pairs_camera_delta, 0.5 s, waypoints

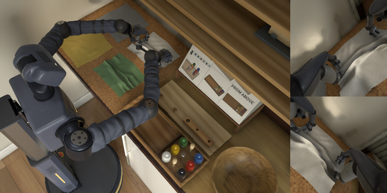R 99 -200 1636, 7 42 90, 64 -72 29, 26, tips 14 26 124, 24 67 125, 6 67 125, -10 41 65, -21 39 58. L -17 -334 1715, 10 45 89, -86 49 -15, 10, tips 16 -39 121, 23 -64 124, 6 -64 123, -10 -40 62, -21 -39 56. Base. Camera 1332, 0 -50 -87

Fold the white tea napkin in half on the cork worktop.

R: position x=-4 y=+4 z=+2 rotation rx=+0.5 ry=+0.7 rz=+0.2 grip=-7 thumb thumb_x=+0 thumb_y=+1 thumb_z=+0 index index_x=+0 index_y=-1 index_z=+1 middle middle_x=+0 middle_y=-1 middle_z=+1 ring ring_x=+0 ring_y=-1 ring_z=+2 little little_x=+1 little_y=+0 little_z=+1 | L: position x=-4 y=+3 z=+1 rotation rx=+0.5 ry=+0.4 rz=-0.2 grip=+16 thumb thumb_x=-2 thumb_y=+14 thumb_z=+3 index index_x=+1 index_y=-2 index_z=+2 middle middle_x=+0 middle_y=-3 middle_z=+2 ring ring_x=+0 ring_y=+0 ring_z=+4 little little_x=+0 little_y=+0 little_z=+4 | base forward=+0 left=+0 turn_left=+0.0
